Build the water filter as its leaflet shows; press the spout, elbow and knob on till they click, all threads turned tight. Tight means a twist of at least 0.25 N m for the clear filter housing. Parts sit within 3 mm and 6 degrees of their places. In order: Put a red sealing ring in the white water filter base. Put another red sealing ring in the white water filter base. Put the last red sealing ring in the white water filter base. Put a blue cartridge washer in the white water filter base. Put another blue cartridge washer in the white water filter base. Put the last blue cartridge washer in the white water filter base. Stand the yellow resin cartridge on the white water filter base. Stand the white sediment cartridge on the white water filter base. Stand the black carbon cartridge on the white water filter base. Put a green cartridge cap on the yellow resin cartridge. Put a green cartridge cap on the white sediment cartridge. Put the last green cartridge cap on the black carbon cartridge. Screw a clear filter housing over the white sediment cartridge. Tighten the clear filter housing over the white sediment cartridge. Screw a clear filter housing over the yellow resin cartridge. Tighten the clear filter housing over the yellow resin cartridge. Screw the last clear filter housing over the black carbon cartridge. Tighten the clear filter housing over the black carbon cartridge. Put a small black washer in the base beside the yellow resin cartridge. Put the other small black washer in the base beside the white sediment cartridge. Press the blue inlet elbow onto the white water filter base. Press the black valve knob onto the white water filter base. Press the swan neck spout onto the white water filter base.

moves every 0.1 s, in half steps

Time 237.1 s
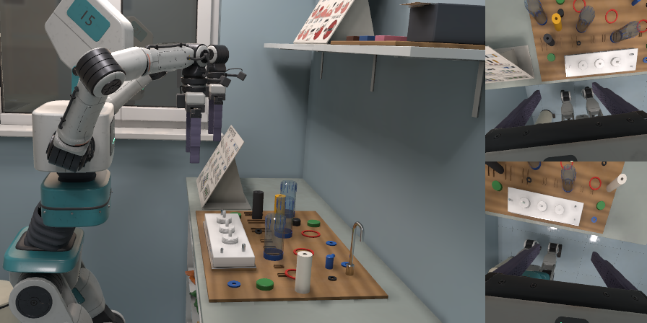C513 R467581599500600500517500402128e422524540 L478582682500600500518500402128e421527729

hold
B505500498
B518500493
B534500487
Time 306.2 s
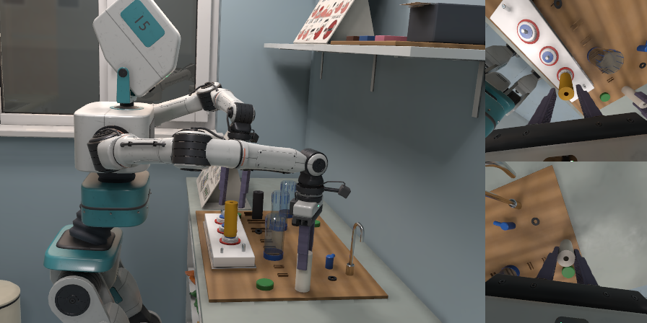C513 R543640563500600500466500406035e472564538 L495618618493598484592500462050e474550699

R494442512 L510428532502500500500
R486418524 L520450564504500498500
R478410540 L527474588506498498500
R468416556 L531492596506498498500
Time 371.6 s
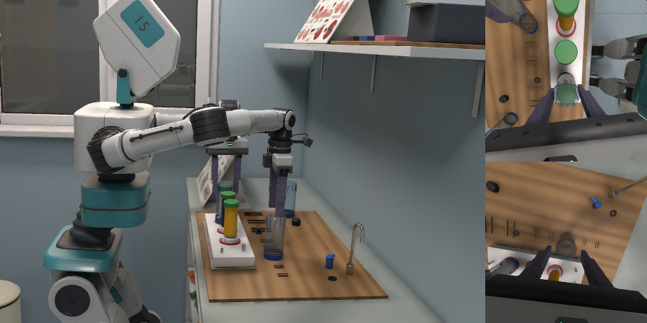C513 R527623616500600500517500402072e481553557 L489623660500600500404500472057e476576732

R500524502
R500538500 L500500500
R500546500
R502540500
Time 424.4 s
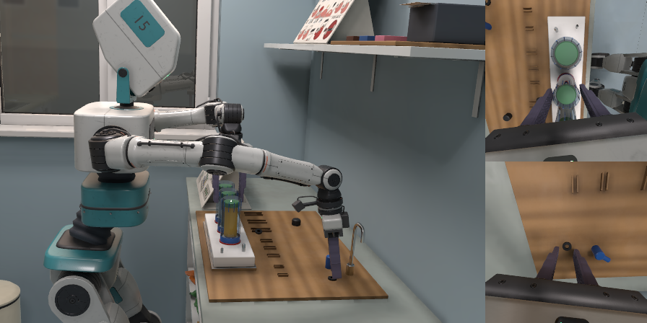C513 R568654582517599498509500600036e487572561 L492623638500600500404500472067e479566712

R500520500 L500500500
hold
hold
R500502500500500500482
hold
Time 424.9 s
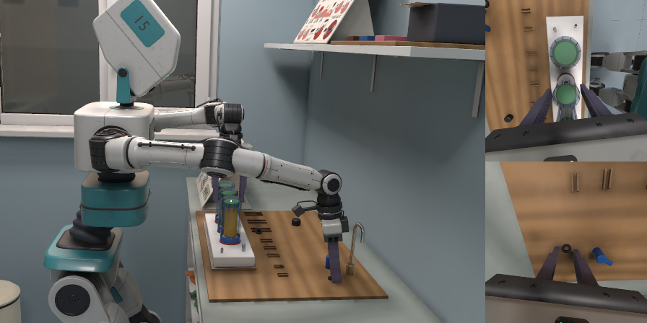C513 R568657582517599498509500600036e487573562 L492623638500600499403500475070e479566712

hold
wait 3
R500502500500500500494
hold
hold
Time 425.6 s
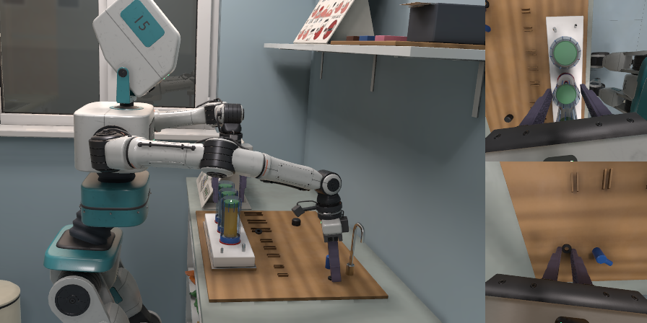C513 R568657582517599498509500600023e487573562 L492623638500600499403500475070e479566712

R484488504500492502500 L502478500e500502496
R466474510500480502500 L502454500e500500492
R442462518500466502500 L502428502500492500500e496470490
R420458524500454504500 L506414506502476500500e488438494
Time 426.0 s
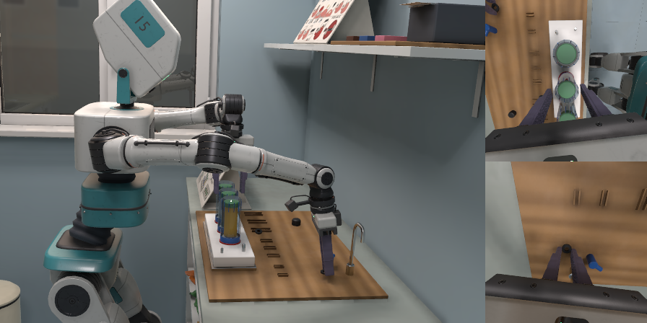C513 R561653584516599501494501600023e483567554 L493614639500600499404500472070e478564711

R408460529500446504500 L514428514502446500500e486442500
R402462531500444506500e458466446 L522452522502418500500e482444510
R400464533500442504500e458472452 L530472528500402500500e482450518
R400466533502442504500e458480454 L532486530500398498466e488468518
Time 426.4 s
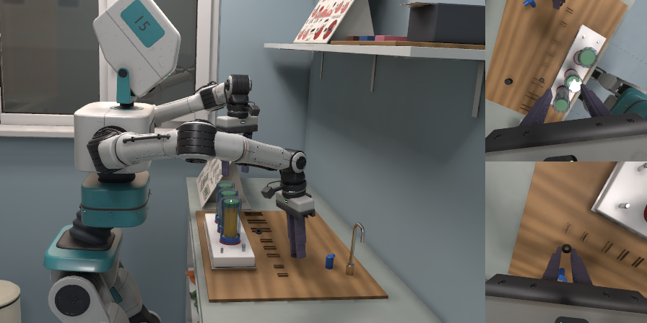C513 R542645590514599506458501591023e473560541 L497602642500600501427501432070e475551712

R400470531502442502500 L530498530502396498500e492482514
R400472531502440502500 L532506528502396498500
R400478533502440502500 L532514528500396498500
R406486531504446500500 L530520528500396498500
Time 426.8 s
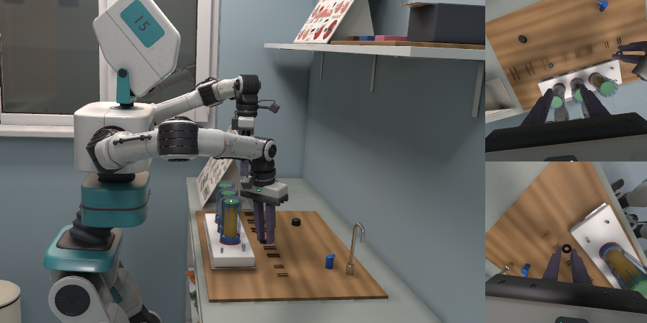C513 R520639597510599512422500563023e464558532 L504602649501600502498502400066e473548716

R428500522504458500500 L530528528502398498500
R452510514502472500500 L530534528502402496500
R476510508500486502500 L528544526500404496500
L526552526500408496500e500508516
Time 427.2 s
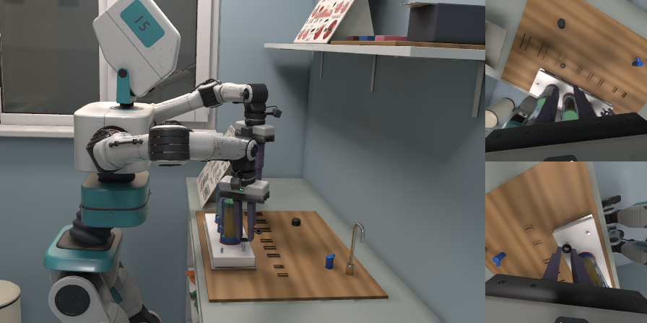C513 R506639601506599516408500539023e461560528 L511610655501600503575501434036e474550719

L526560526500414496500e502510512
L524566522500420496500
L520578518500430498500
L518588516500440498500
